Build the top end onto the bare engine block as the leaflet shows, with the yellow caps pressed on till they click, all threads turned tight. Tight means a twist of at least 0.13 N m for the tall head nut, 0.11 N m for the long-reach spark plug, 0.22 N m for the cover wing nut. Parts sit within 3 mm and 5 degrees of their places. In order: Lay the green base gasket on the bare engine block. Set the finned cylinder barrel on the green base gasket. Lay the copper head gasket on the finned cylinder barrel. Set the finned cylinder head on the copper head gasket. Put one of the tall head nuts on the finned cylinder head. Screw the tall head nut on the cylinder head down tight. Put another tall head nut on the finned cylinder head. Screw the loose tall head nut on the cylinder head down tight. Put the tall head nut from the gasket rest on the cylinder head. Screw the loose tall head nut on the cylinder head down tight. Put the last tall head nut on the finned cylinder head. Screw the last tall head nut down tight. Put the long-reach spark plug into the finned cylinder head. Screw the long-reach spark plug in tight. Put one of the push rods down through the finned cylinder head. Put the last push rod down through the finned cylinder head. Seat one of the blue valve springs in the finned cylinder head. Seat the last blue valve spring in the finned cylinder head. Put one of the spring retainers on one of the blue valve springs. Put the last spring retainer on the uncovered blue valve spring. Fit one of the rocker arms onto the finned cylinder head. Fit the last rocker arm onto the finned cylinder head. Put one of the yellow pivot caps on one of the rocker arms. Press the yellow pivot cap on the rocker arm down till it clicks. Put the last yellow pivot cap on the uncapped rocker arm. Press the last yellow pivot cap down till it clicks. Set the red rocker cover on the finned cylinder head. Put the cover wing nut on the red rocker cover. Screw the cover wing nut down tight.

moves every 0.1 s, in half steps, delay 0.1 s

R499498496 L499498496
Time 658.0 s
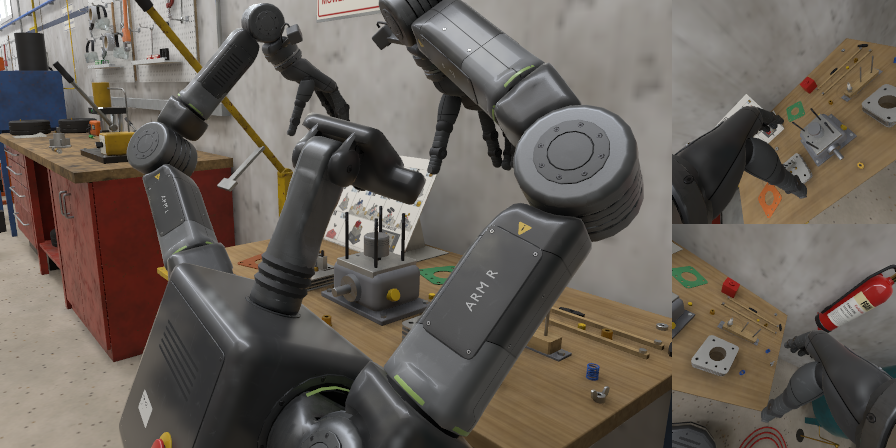C514 R545525447500600500589500547096t515488623i521606624m504606625r487607622l472604602e552518374 L491520536500600500411500454096t515512623i521394624m504394625r487393622l472396602e420529511

R500500497 L500498497
hold
Re503494497 Le493496504
Re503488495 L499500498e487492506
R497498497e506484492 Le482488507
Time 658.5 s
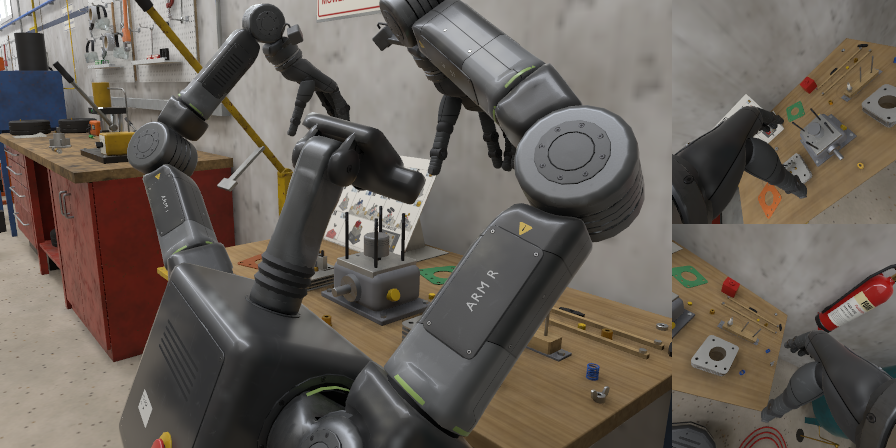C514 R545526447500600500589500547096t515488623i521606624m504606625r487607622l472604602e552518374 L491520536500600500411500454096t515512623i521394624m504394625r487393622l472396602e420529511

Re508484494 L500502497e484488508
R502502499e507480489 Le482484507
Re506478488 Le481482508
Re506476488 Le478480508
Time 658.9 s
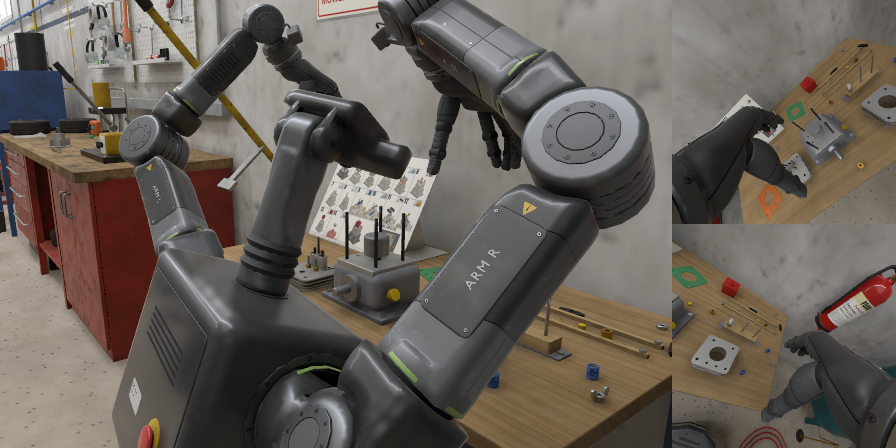C514 R545526447500600500589500546096t515488623i521606624m504606625r487607622l472604602e553514372 L491521536500600500411500454096t515512623i521394624m504394625r487393622l472396602e416526512

Re506472488 Le476478509
Re506470488 Le475476507
Re504470486 Le475474507
Re503470488 Le477474506
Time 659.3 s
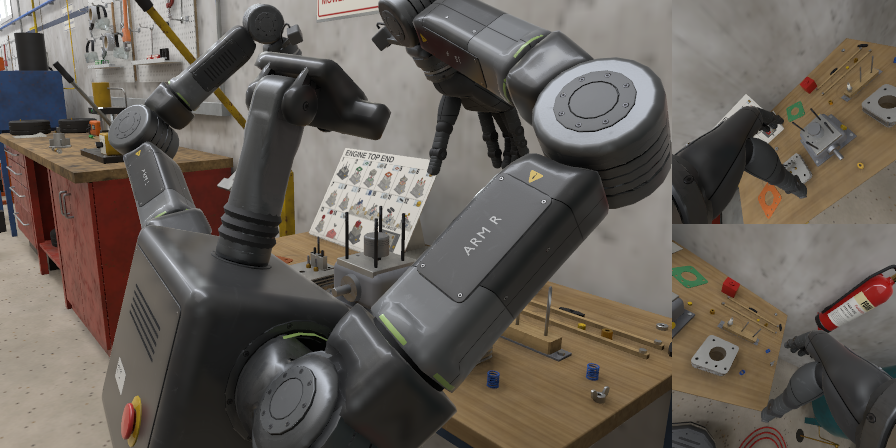C514 R545526447500600500589500546096t515488623i521606624m504606625r487607622l472604602e554508369 L491520536500600500411500454096t515512623i521394624m504394625r487393622l472396602e411521513

Re501470489 Le478476507
Re500468487 Le479474506
Re499468488 Le478474504
Re498470491 Le480476503
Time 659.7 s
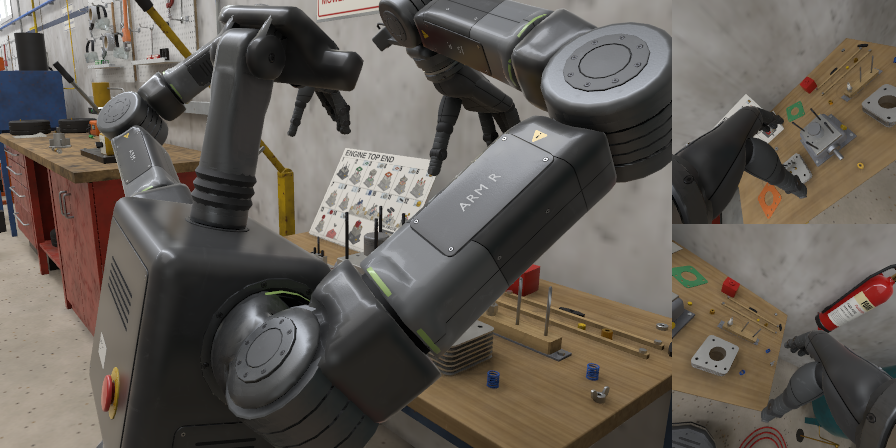C514 R545526447500600500589500547096t515488623i521606624m504606625r487607622l472604602e554502366 L491521536500600500411500454096t515512623i521394624m504394625r487393622l472396602e406516514

Re498472491 Le482478504
Re498472491 Le484478505
Re498470491 Le484478505
R498496497e498470494 L498496497e482476503
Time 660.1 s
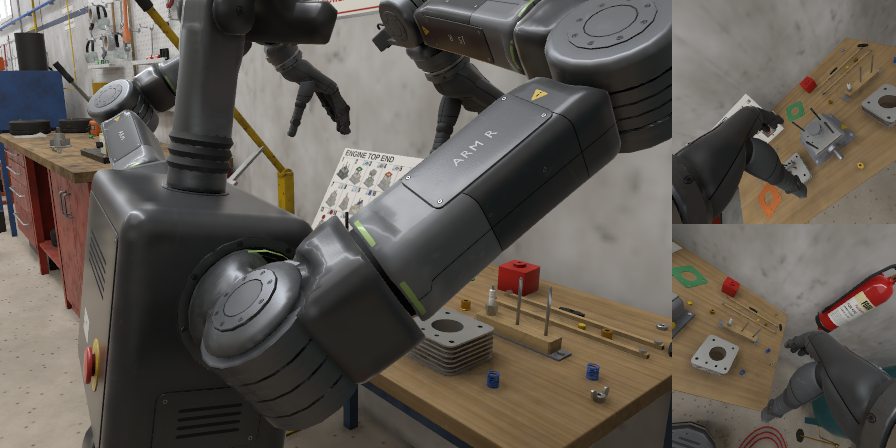C514 R545526447500600500589500547096t515488623i521606624m504606625r487607622l472604602e554494364 L491521536500600500411500454096t515512623i521394624m504394625r487393622l472396602e402509515

Re498470494 Le484476502
Re498470494 Le485476504
Re498470494 Le485476504
R500498497e498474497 L500496497e488480501
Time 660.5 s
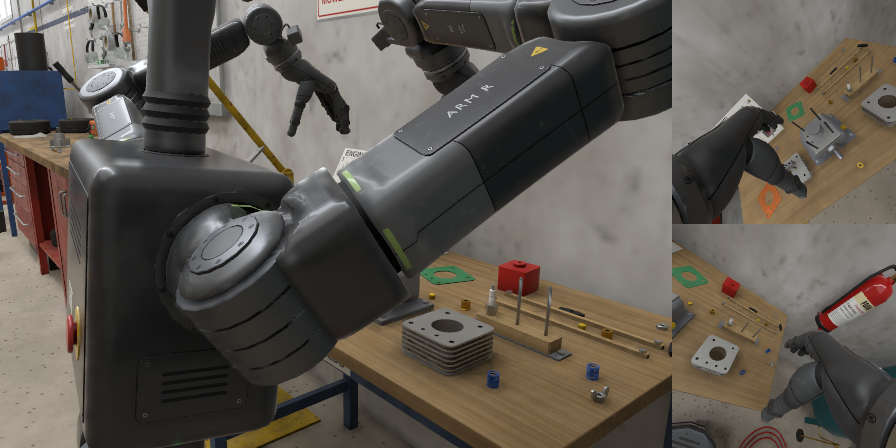C514 R545526447500600500589500546096t515488623i521606624m504606625r487607622l472604602e553490363 L491521536500600500411500454096t515512623i521394624m504394625r487393622l472396602e399505515

Re498478497 Le491484502
R500498497e499484498 L500496497e494490502
R500494497e499484498 Le494490502
Re500490500
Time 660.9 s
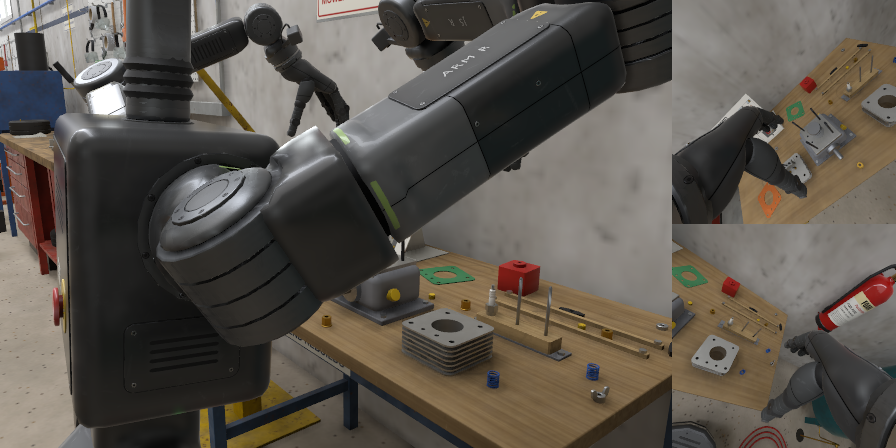C514 R545525447500600500589500547096t515488623i521606624m504606625r487607622l472604602e553485362 L491520536500600500411500454096t515512623i521394624m504394625r487393622l472396602e397501516

hold
R500496497
hold
hold
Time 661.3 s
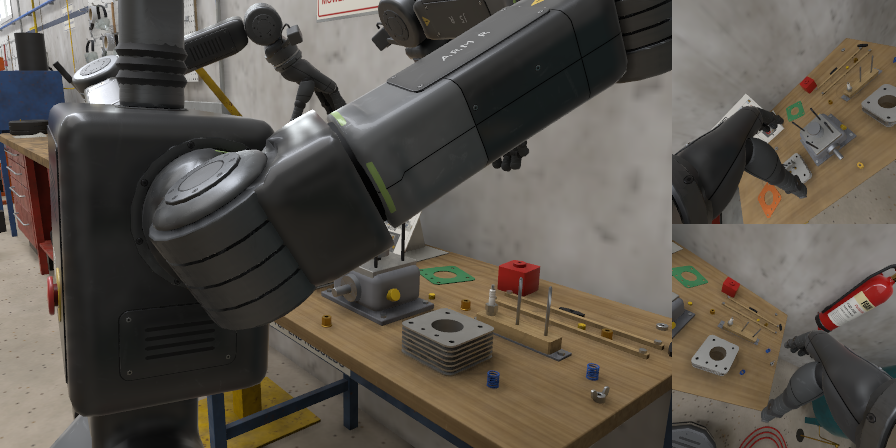C514 R545526447500600500589500546096t515488623i521606624m504606625r487607622l472604602e553484362 L491521536500600500411500454096t515512623i521394624m504394625r487393622l472396602e397500516

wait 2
E499501
E487516
E465545
E440577
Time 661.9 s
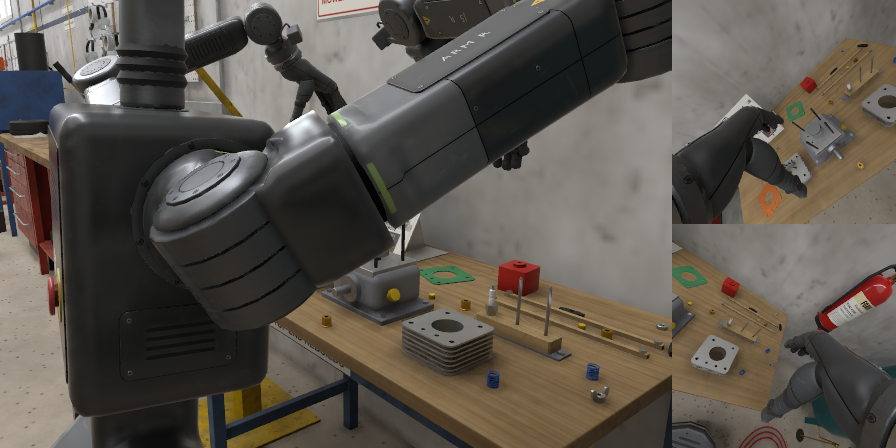C514 R545525447500600500589500546096t515488623i521606624m504606625r487607622l472604602e553484362 L491520536500600500411500454096t515512623i521394624m504394625r487393622l472396602e397500516

E422599
E419602
E434584
E459552
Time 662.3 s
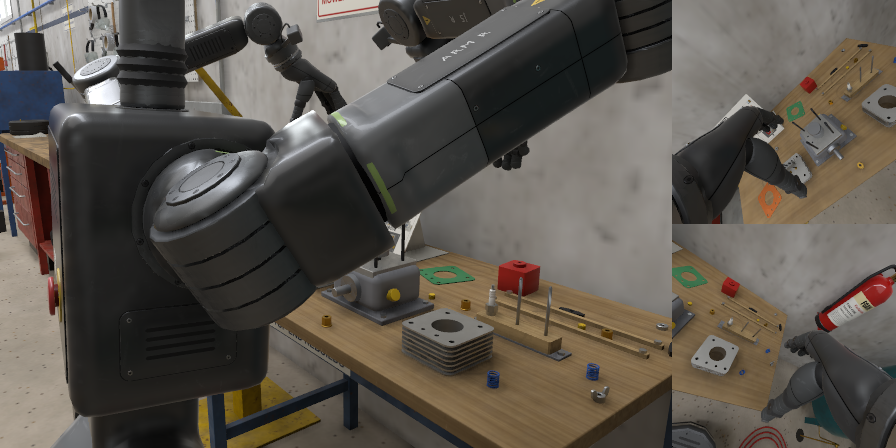C514 R545525447500600500589500546096t515488623i521606624m504606625r487607622l472604602e553484361 L491520536500600500411500454096t515512623i521394624m504394625r487393622l472396602e397500516

L499496497
R499498497
hold
hold
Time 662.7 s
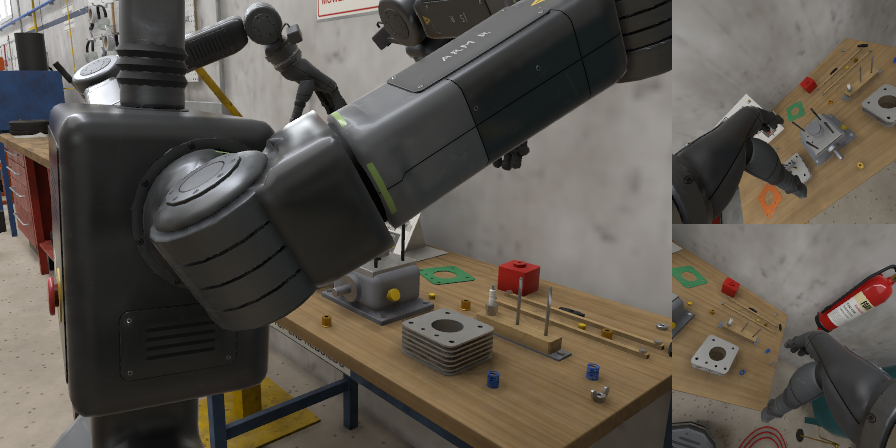C514 R545525447500600500589500546096t515488623i521606624m504606625r487607622l472604602e553484362 L491520536500600500411500454096t515512623i521394624m504394625r487393622l472396602e397500516

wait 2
B500501500
B502505501
L499498497 B504512502
B507520504
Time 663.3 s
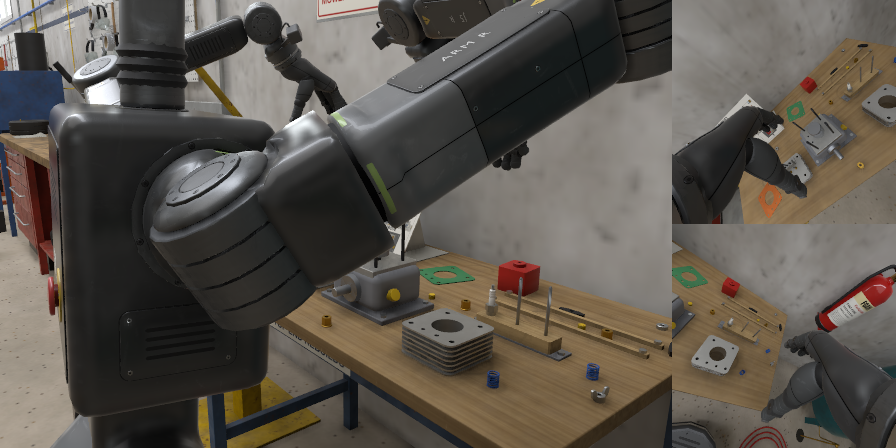C514 R545525447500600500589500547096t515488623i521606624m504606625r487607622l472604602e553484362 L491520536500600500411500454096t515512623i521394624m504394625r487393622l472396602e397500517

B509527506
B512534507
B514540508
B515546509
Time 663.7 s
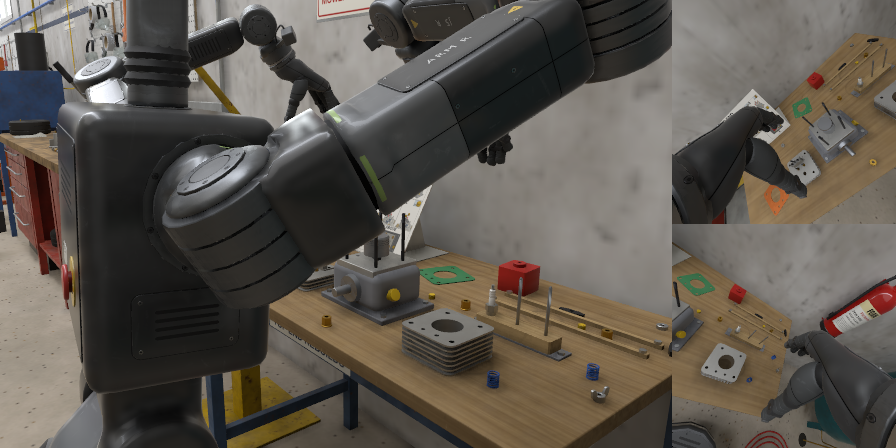C514 R542525460500600500588500548096t515488623i521606624m504606625r487607622l472604602e552484375 L487520548500600500412500452096t515512623i521394624m504394625r487393622l472396602e393500527

B516551510
B518555511
B519558512
B520560512
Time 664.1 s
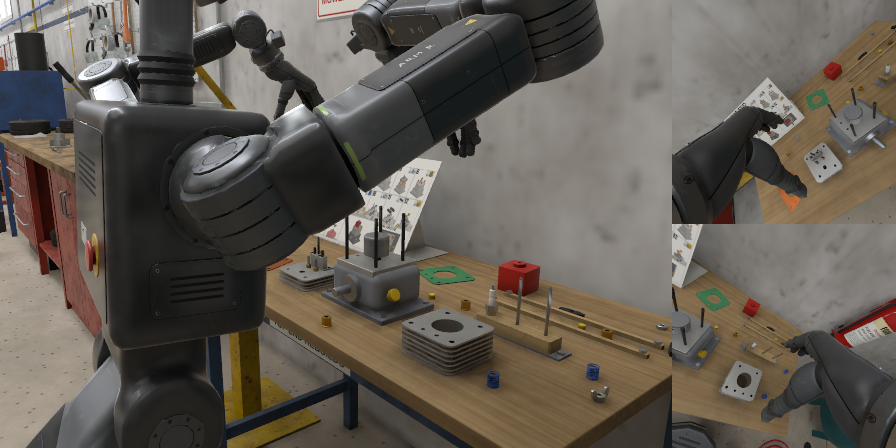C514 R536525485500600500586500550096t515488623i521606624m504606625r487607622l472604602e548484400 L478520571500600500414500450096t515512623i521394624m504394625r487393622l472396602e385500547

B521562512
B521562512
B520561512
B519559512
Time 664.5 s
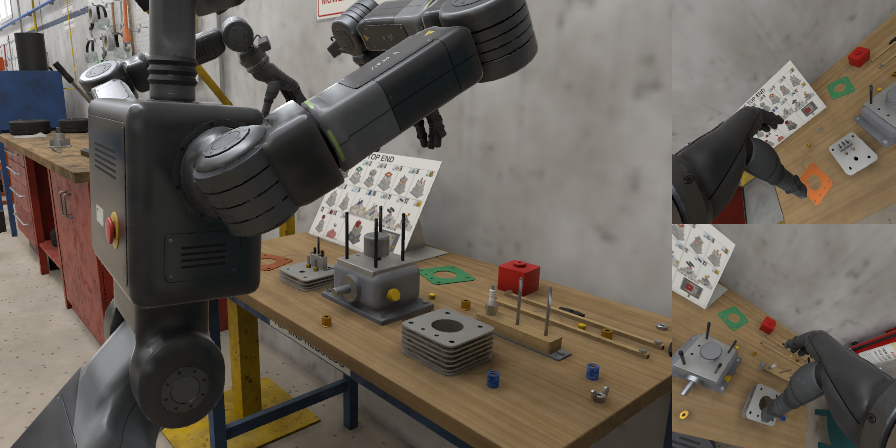C514 R528525515500600500584500554096t515488623i521606624m504606625r487607622l472604602e543484431 L467520599500600500415500447096t515512623i521394624m504394625r487393622l472396602e375500572

B519557512
B518554511
B517549510
B515544508
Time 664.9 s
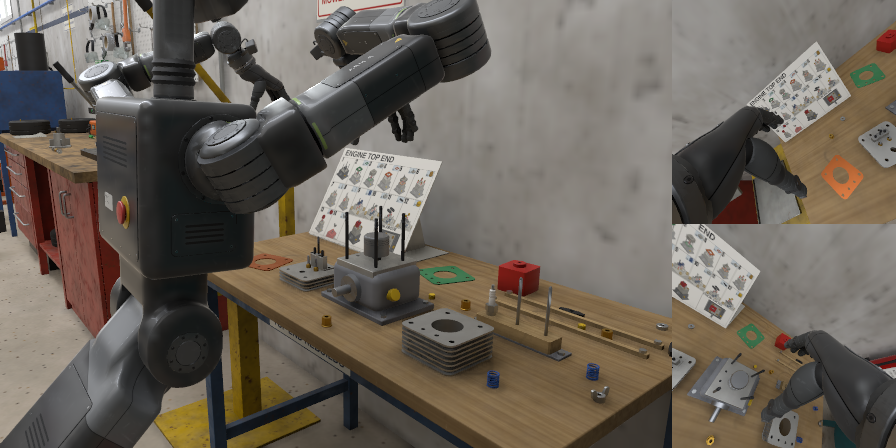C514 R520525543500600500583500556096t515488623i521606624m504606625r487607622l472604602e538484459 L456520625500600500417500444096t515512623i521394624m504394625r487393622l472396602e365500594

B513538507
B511532506
B508525506
B506518504
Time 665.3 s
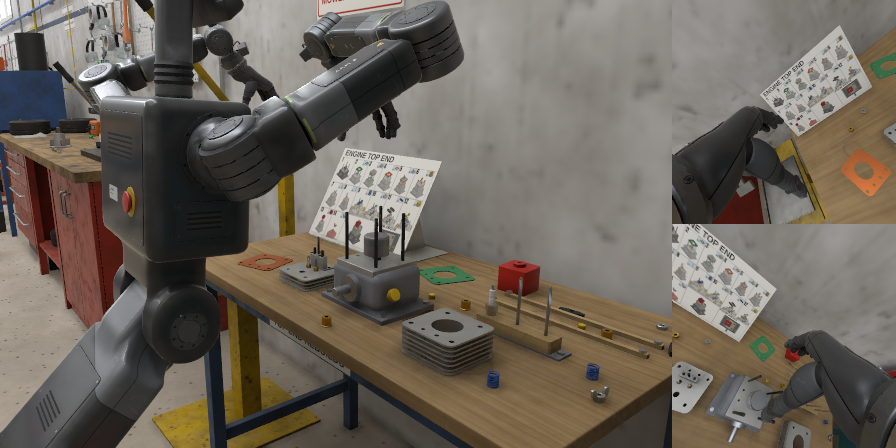C514 R514525562500600500581500558096t515488623i521606624m504606625r487607622l472604602e534484478 L448520643500600500419500442096t515512623i521394624m504394625r487393622l472396602e358500609

B503510502
hold
hold
hold
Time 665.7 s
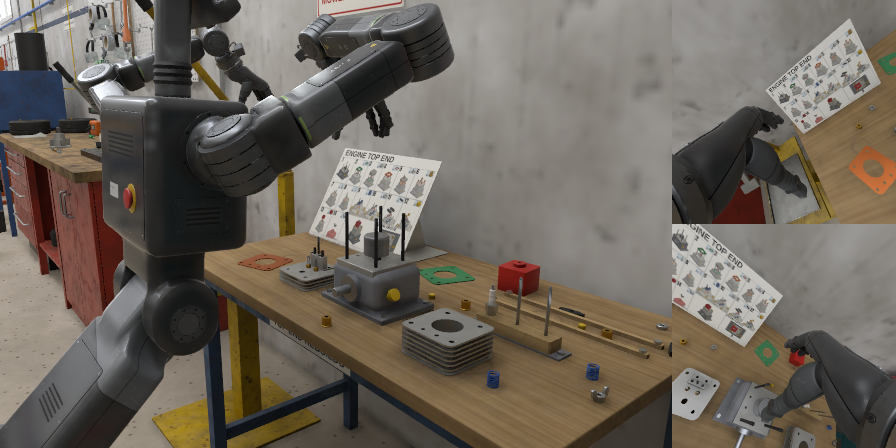C514 R511525568500600500581500559096t515488623i521606624m504606625r487607622l472604602e532484483 L445520648500600500419500441096t515512623i521394624m504394625r487393622l472396602e355500614

hold
hold
hold
hold
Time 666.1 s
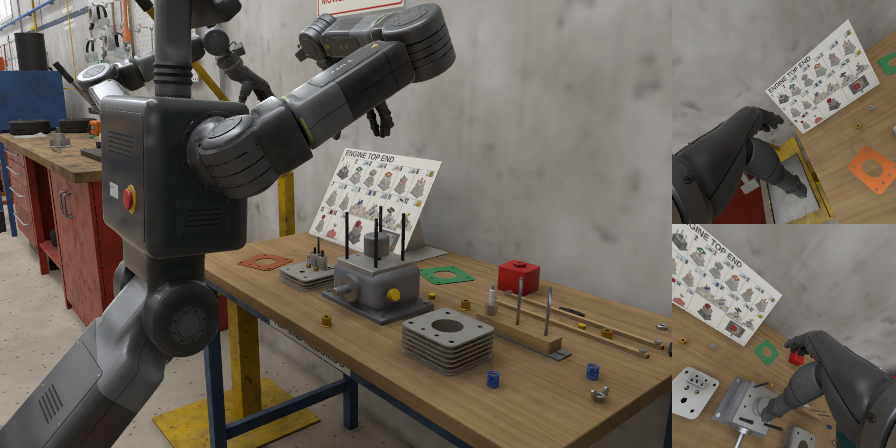C514 R511525567500600500581500559096t515488623i521606624m504606625r487607622l472604602e532484484 L445520647500600500419500441096t515512623i521394624m504394625r487393622l472396602e355500614

hold
hold
hold
R525500459
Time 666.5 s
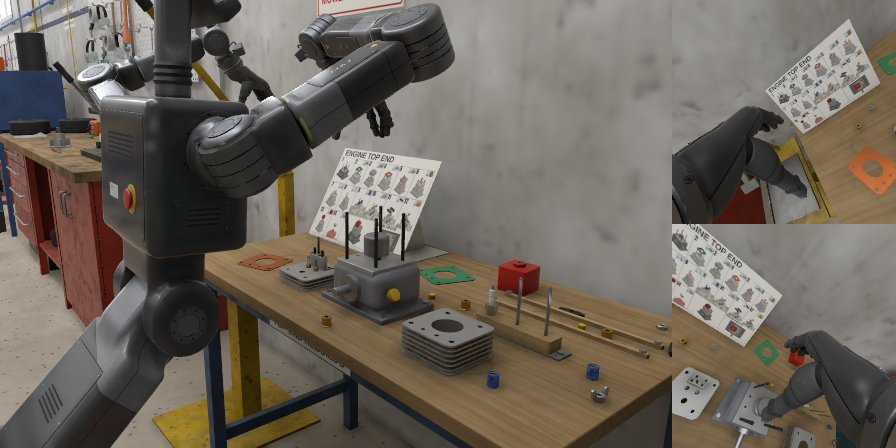C514 R512525567500600500581500559096t515488623i521606624m504606625r487607622l472604602e532484484 L445520647500600500419500441096t515512623i521394624m504394625r487393622l472396602e355500614

R548500421
R564502395
R563502395
R562502397
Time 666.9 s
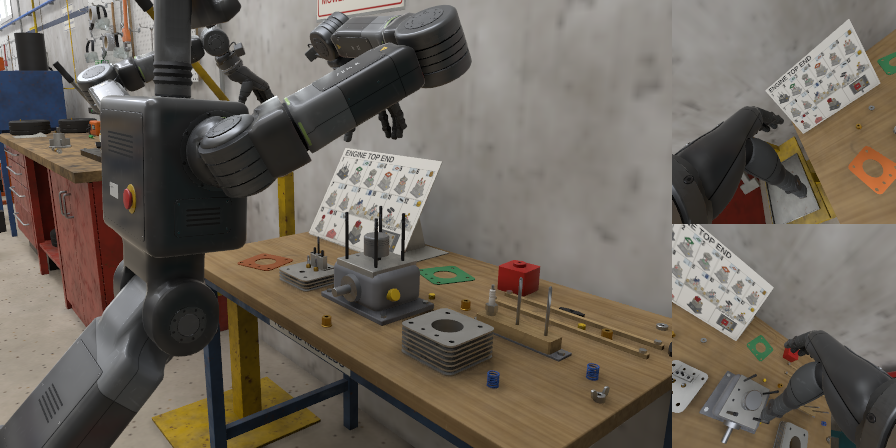C514 R519526555500600500581500559096t515488623i521606624m504606625r487607622l472604602e537486470 L445520647500600500419500441096t515512623i521394624m504394625r487393622l472396602e355500614

R560502400
R560502400e502532385
R560502400
R561500399
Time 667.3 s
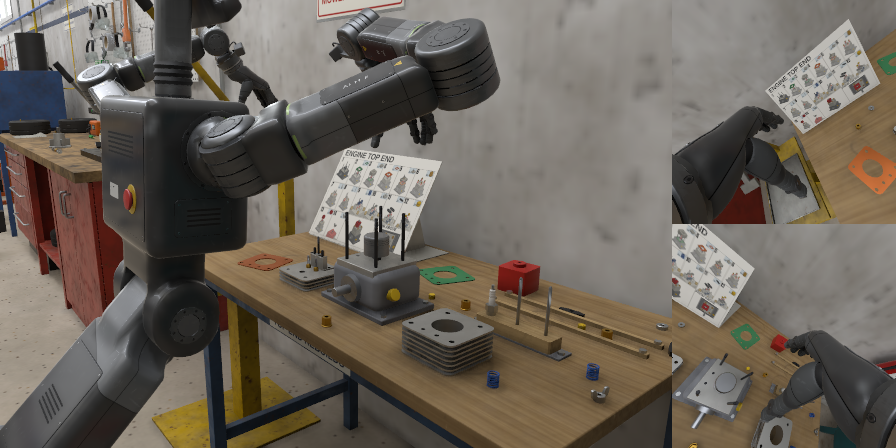C514 R532526534500600500581500559096t515488623i521606624m504606625r487607622l472604602e540493447 L445520647500600500419500441096t515512623i521394624m504394625r487393622l472396602e355500614

R562502397
R563502400
R562502401
R562502401
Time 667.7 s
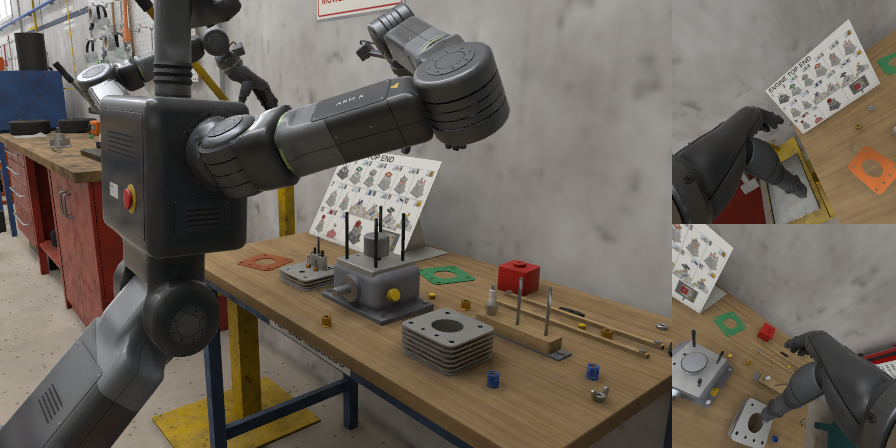C514 R544527514500600500581500559096t515488623i521606624m504606625r487607622l472604602e536503424 L445520647500600500419500441096t515512623i521394624m504394625r487393622l472396602e355500614

R562502401
R557502408
R551502419
R541500436
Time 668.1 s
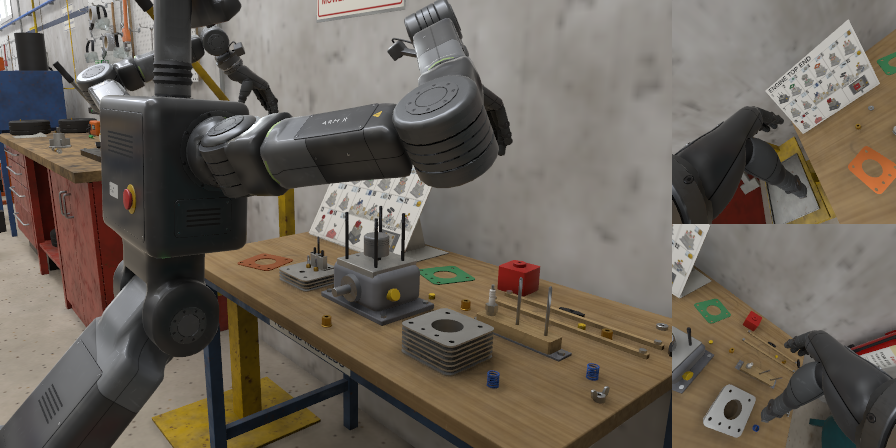C514 R556528494500600500581500559096t515488623i521606624m504606625r487607622l472604602e528512408 L445520647500600500419500441096t515512623i521394624m504394625r487393622l472396602e355500614

R531500453
R515500476
R506500492
hold
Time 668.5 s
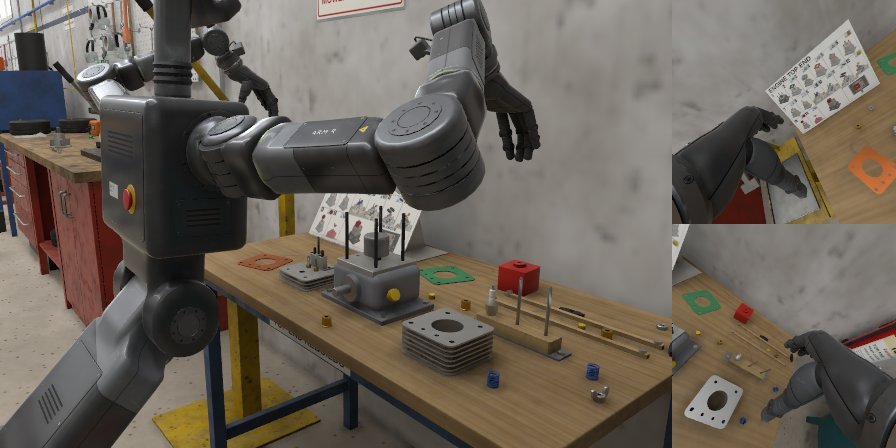C514 R563528484500600500581500559096t515488623i521606624m504606625r487607622l472604602e524516403 L445520647500600500419500441096t515512623i521394624m504394625r487393622l472396602e355500614

hold
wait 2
L500500500
L498502503498498499500
L494506505498496499500
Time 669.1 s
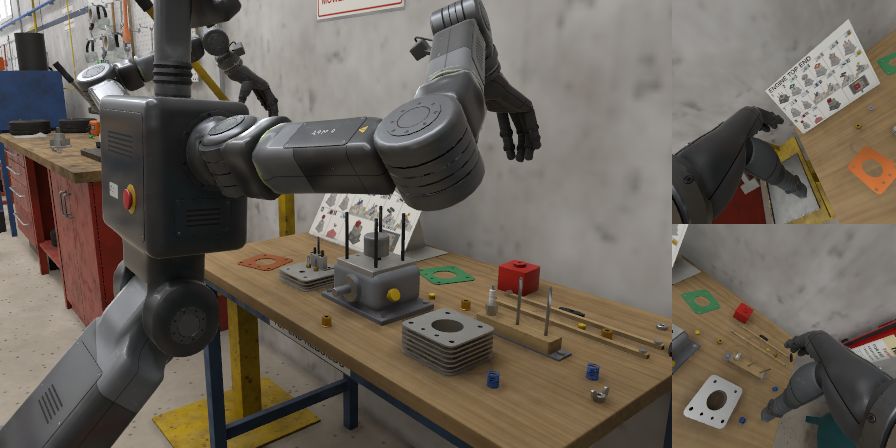C514 R563528484500600500581500559096t515488623i521606624m504606625r487607622l472604602e524516403 L445520647500600500419500441096t515512623i521394624m504394625r487393622l472396602e355500614

L490512507497496498500e491514499
L489518509497494498500e490516497
L487522511495494496500e488524499
L489526509494492495500e487532501
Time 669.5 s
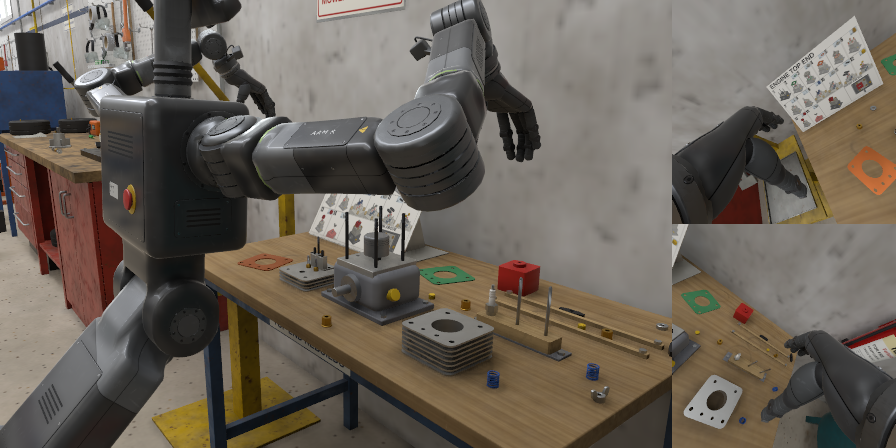C514 R563528484500600500581500559096t515488623i521606624m504606625r487607622l472604602e524516403 L443523649502600498421500438096t515512623i521394624m504394625r487393622l472396602e353503614

L491530509494492495500e490534503
L494534508492492497500e496534505
L499540504492494497500e500540507
L507542500491496496500e501544508
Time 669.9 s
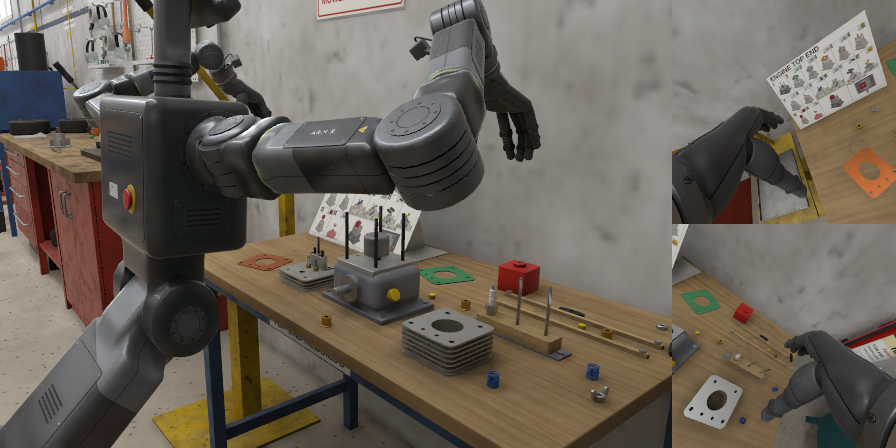C514 R563528484500600500581500559096t515488623i521606624m504606625r487607622l472604602e524516403 L441530650505600493425499434096t515512623i521394624m504394625r487393622l472396602e352510615

L517540497491498496500e506544512
L525542493491500496500e514542518
L534540487492502497500
L543538482494504498500e526540522
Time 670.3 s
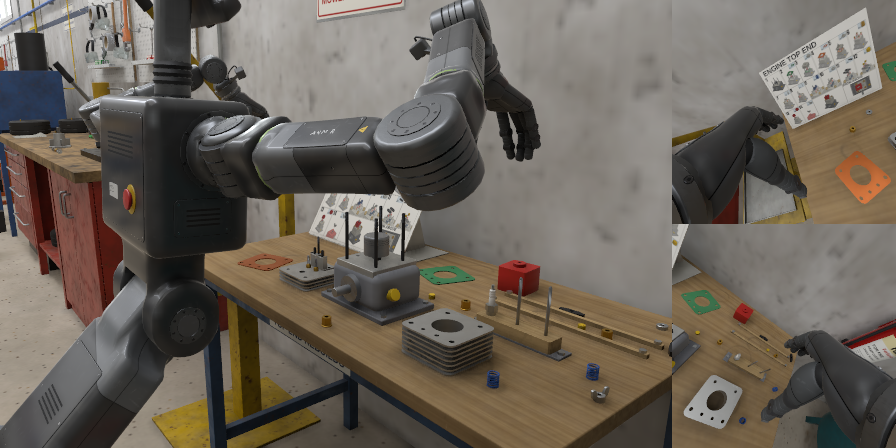C514 R563528484500600500581500559096t515488623i521606624m504606625r487607622l472604602e524516403 L446539649509599486425497434096t515512623i521394624m504394625r487393622l472396602e354521618

L551534478496504499500
L556526474498506499500e541532525
L557522469500510500500e536508521
L559512466503510500500e538498520
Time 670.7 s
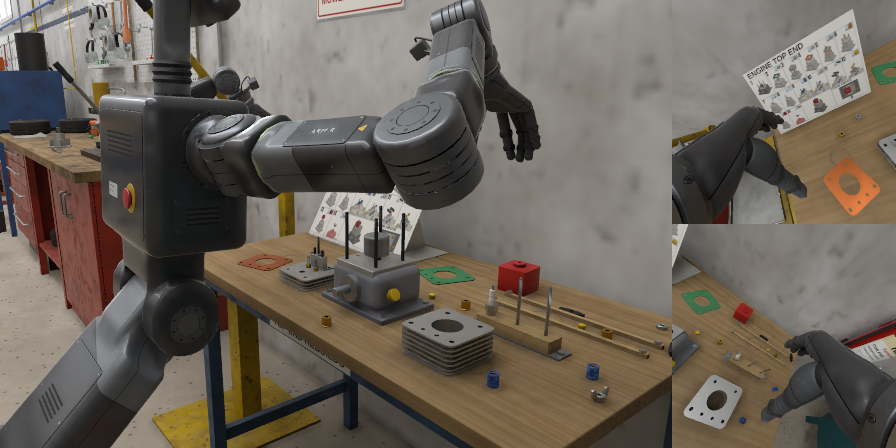C514 R563528484500600500581500559096t515488623i521606624m504606625r487607622l472604602e524516402 L455545644509598483423496436096t515512623i521394624m504394625r487393622l472396602e360527621

L559508466506510502500e542498521
L556508467508510503500e549498521
L551502468508510503500e549490518
L545500468508510503500e541486515
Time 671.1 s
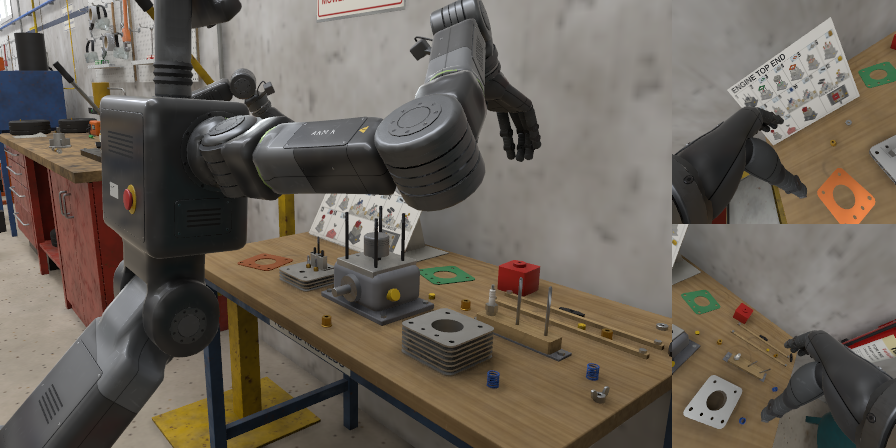C514 R563528484500600500581500559096t515488623i521606624m504606625r487607622l472604602e524516403 L467547638506599487418497442096t515512623i521394624m504394625r487393622l472396602e369527626

L540496472509510504500e538478513
L535496476512508504500e535478510
L530492480510506503500e529482508
L523494482509506504500e527484507
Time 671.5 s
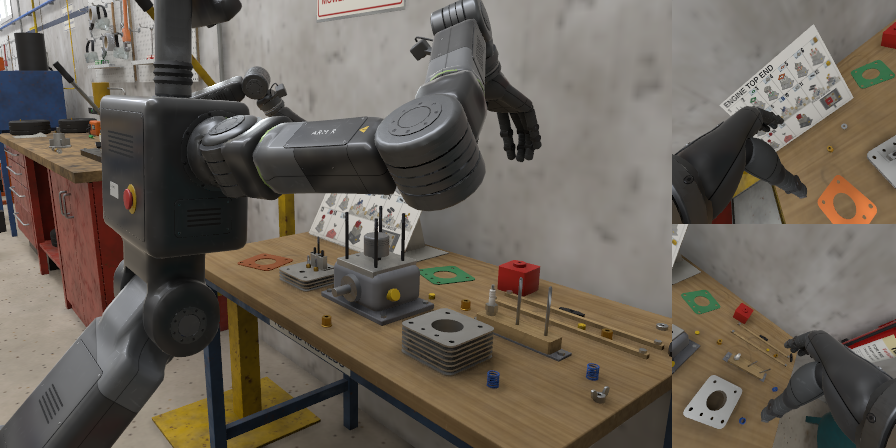C514 R563528484500600500581500559096t515488623i521606624m504606625r487607622l472604602e524516403 L475547632502600494415499447096t515512623i521394624m504394625r487393622l472396602e377523628

L518494486508504503500e524482505
L513494489506502502500e510484503
L507496493504502501500
L504498498
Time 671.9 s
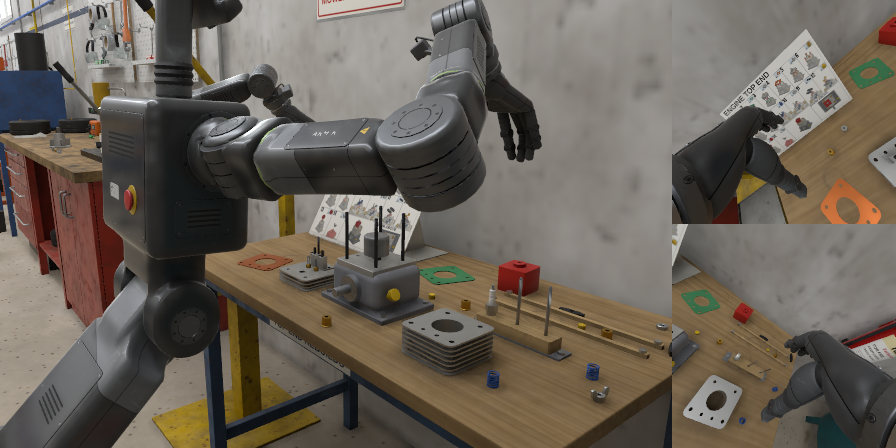C514 R563528484500600500581500559096t515488623i521606624m504606625r487607622l472604602e524516403 L478546630500600499414500450096t515512623i521394624m504394625r487393622l472396602e382519629

hold
L500498500
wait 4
L497496500
hold
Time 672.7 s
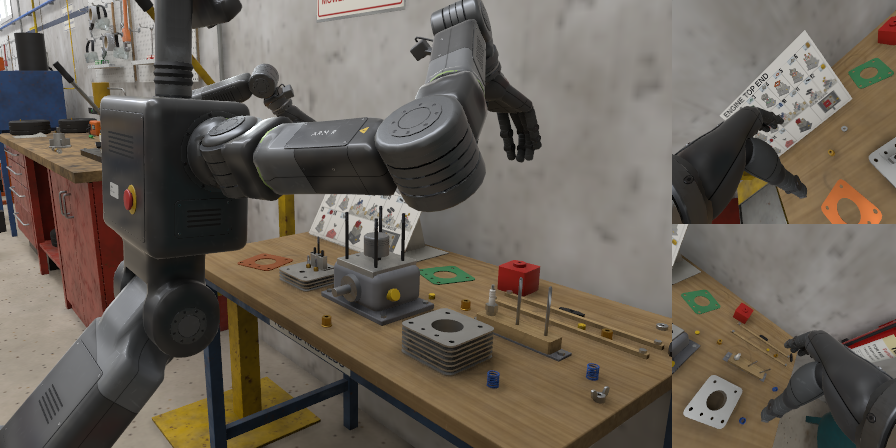C514 R563528484500600500581500559096t515488623i521606624m504606625r487607622l472604602e524516403 L479546630500600499414500450096t515512623i521394624m504394625r487393622l472396602e382519629

hold
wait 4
Lm500501500
Li498500500m500515500r500508501l500501501
Li496500500m500547485r500538496l502520507
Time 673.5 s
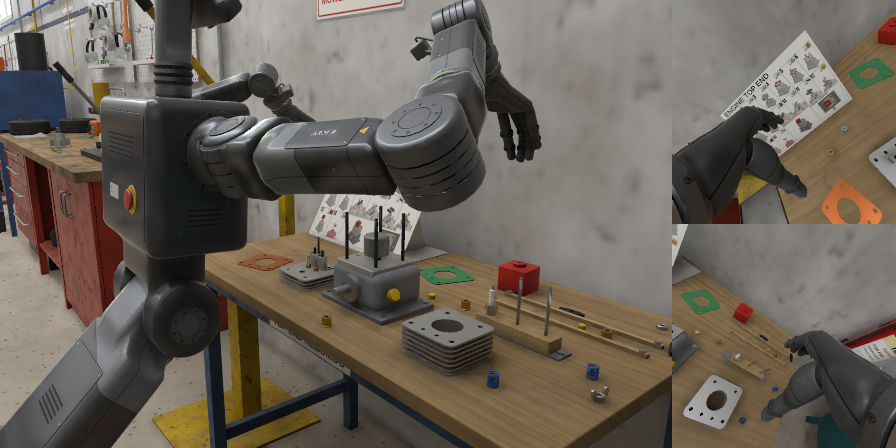C514 R563528484500600500581500559096t515488623i521606624m504606625r487607622l472604602e524516403 L479545630500600499414500450096t515512623i521394624m504398625r487395622l472396602e382519629

Li495500500m501555465r502563471l505552498
Lm502541453r502553450l507562471
Li498500500m502517464r502526452l505541452
Lm501505483r501505473l502514462
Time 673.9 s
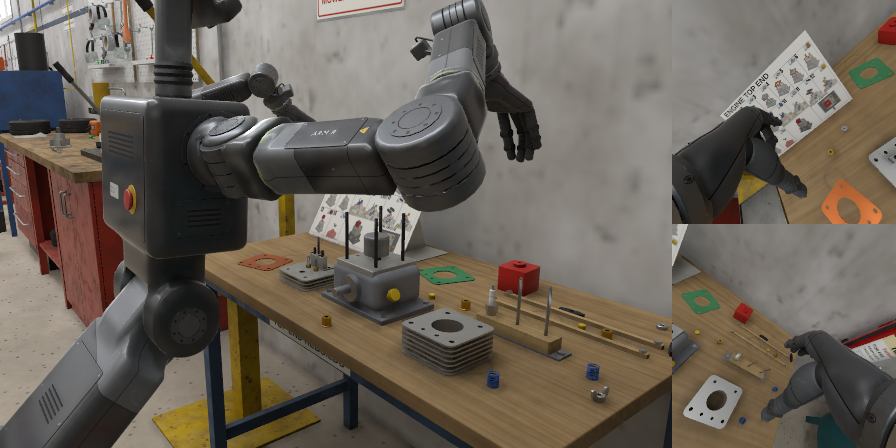C514 R563528484500600500581500559096t515488623i521606624m504606625r487607622l472604602e524516403 L479545630500600499414500450072t515512623i516396624m505454585r489459583l478457589e382519629

Lm501502495l500500483
hold
L516512492502502501500t500495501i500505501m500500499r500500498l501499497
L545534476502504501500t500489501i500511501
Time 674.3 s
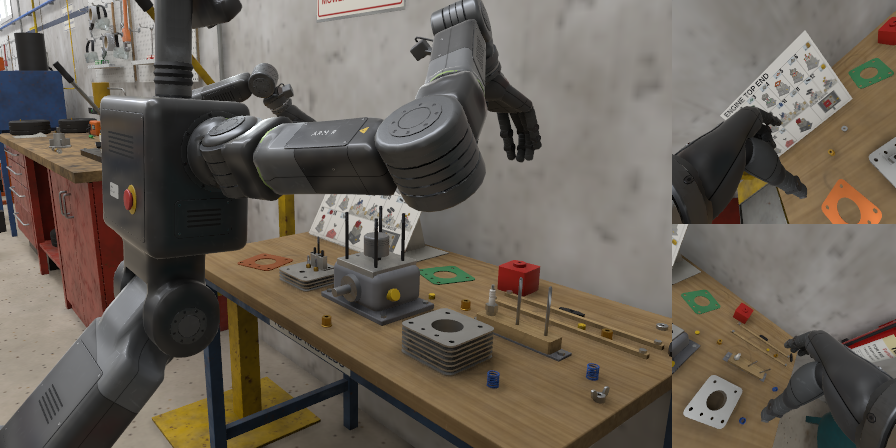C514 R563528484500600500581500559096t515488623i521606624m504606625r487607622l472604602e524516403 L479545630500600499414500450071t515512623i515395624m507457575r490460567l478462561e382519629

L570552462500506500500t500488501i500512501
L579558459500506500500t500489499i500513495
L581558457501508498500t500489494i500513487e575512505
L579558456501508498500t500488486i500513483
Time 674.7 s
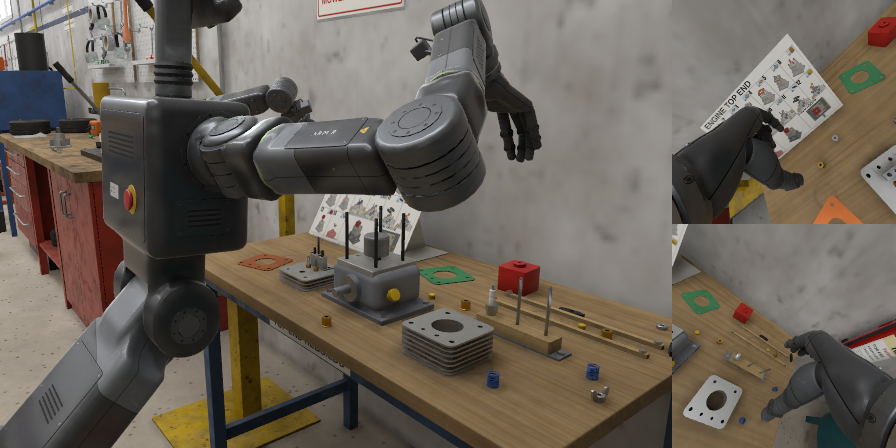C514 R563528484500600500581500559096t515488623i521606624m504606625r487607622l472604602e524516403 L493556622499600500412499453048t515497624i516412623m506456574r490460566l479461559e394522631

L575556458501506498500t501489484i501510488
L575558458500506500500t501491488i501503495
L578556458500508500500i500503499
L577556459501508498500i500503500
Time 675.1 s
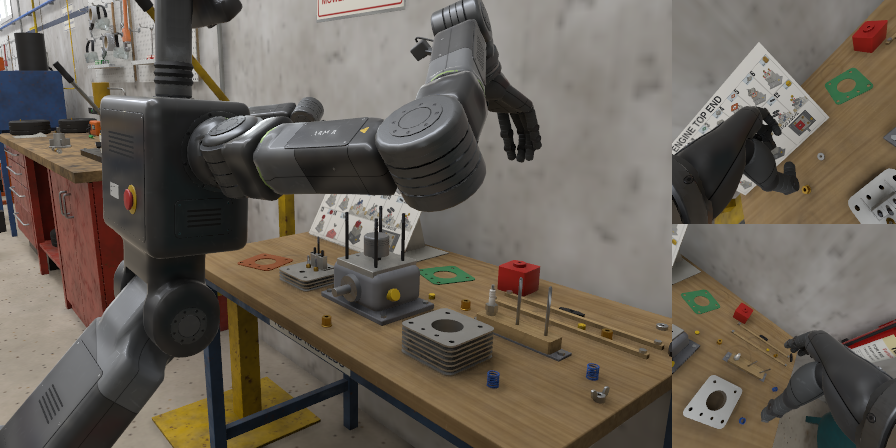C514 R563528484500600500581500559096t515488623i521606624m504606625r487607622l472604602e524516403 L509568614499600500409499458028t517483607i516424608m506456574r490460566l479461559e410525631

L575558458501506498500t500498499i500502499e580524479
L575556458500506497500t500493499i501506498m500500498r500499499l500500499e575522475
L575554458500506497500t500499500i500502500m500501500r500499500l500500501
L575556458501506498500t500496499i501505499m500500499r500499499l500500499
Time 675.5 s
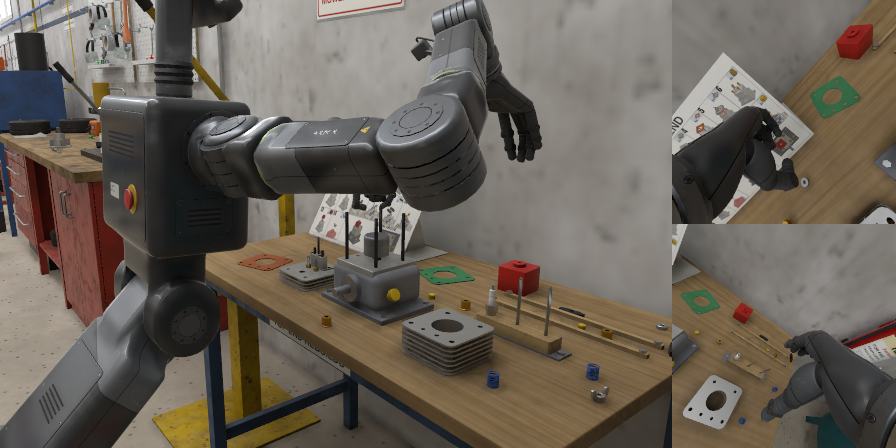C514 R563528484500600500581500559096t515488623i521606624m504606625r487607622l472604602e524516403 L525580605500600500407500462021t516478606i517429607m506456573r490460565l479461559e426530627

L574556460500506500500t500502501i499497501m500500501r500500501l500500501
L575556458500508500500t500501500
L575556458501508498500
L574556460501506498500t500501500i500499500e570528444
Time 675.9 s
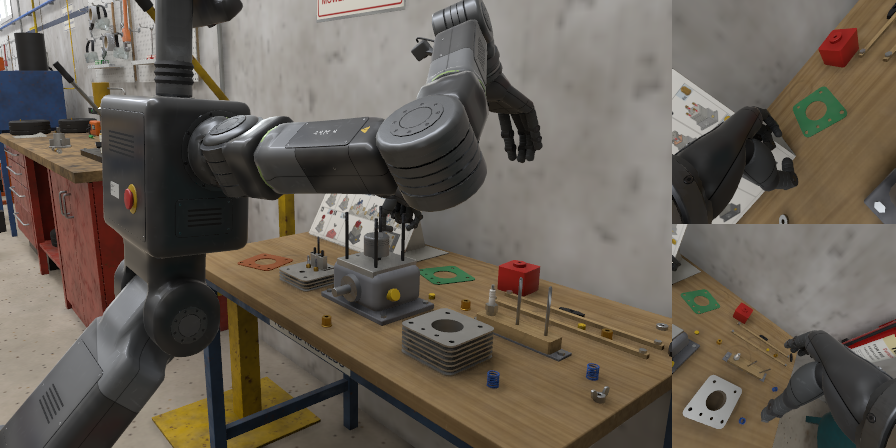C514 R563528484500600500581500559096t515488623i521606624m504606625r487607622l472604602e524516403 L541592596499600500406499467022t516479606i516427608m506457574r490460566l479461560e442537618

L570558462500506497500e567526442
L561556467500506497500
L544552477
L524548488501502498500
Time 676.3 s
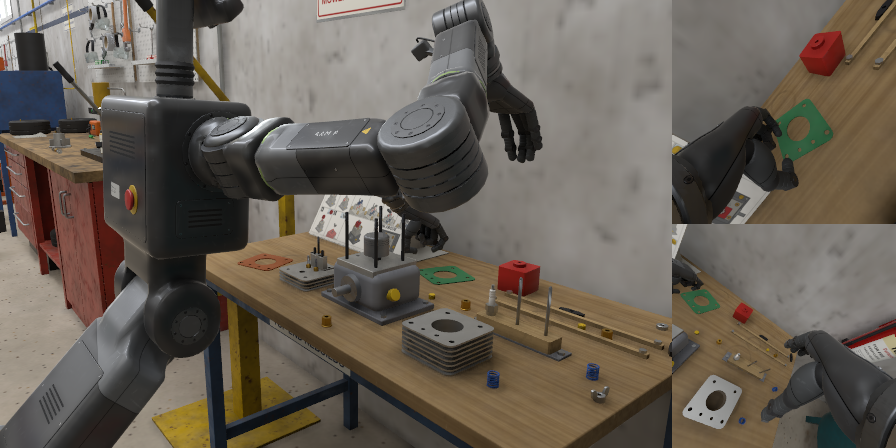C514 R563528484500600500581500559096t515488623i521606624m504606625r487607622l472604602e524516403 L555604589499600500404499471023t516479606i517426608m506457574r490460566l479461560e455543607

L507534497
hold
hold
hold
